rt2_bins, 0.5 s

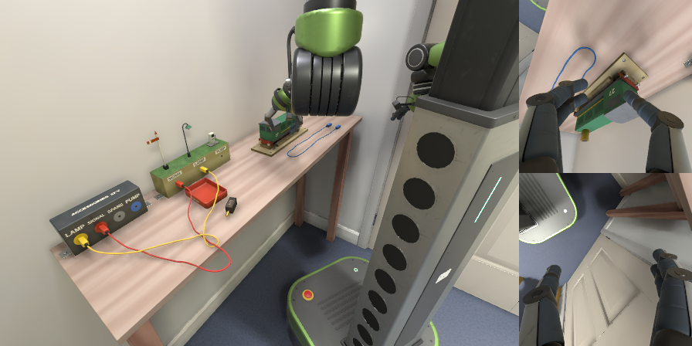R 178 -246 83, 28 -17 -95, 89 -32 32, 126, tips 0 -75 146, 12 74 147, -12 74 147. L 376 129 106, 33 -9 -94, 46 88 8, 51, tips 0 34 145, 12 -33 147, -12 -33 146. Base. Camera -334 542 464, 76 -34 -55, -43 -90 -5

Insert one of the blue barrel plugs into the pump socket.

0 128 129 128 128 128 128 0 128 128 128 128 128 128 128 128 128 128 129 128 128 128 128 152 128 128 128 128 128 128 128 128 128 127 101 118
